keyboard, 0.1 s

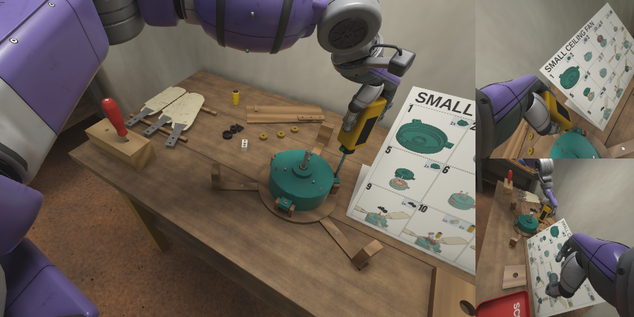R 477 168 55, 0 100 0, -34 0 94, 16, tips 17 25 106, 17 69 108, 6 44 74, -10 40 66. L 237 271 344, 6 100 -5, -85 2 -53, 36, tips 5 -19 124, 22 -68 125, 5 -71 126, -11 -69 123. Base. Head 32 47. Camera 489, 0 73 68, 100 0 0

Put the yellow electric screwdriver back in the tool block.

L> r13 x15 thumb 1 0 0
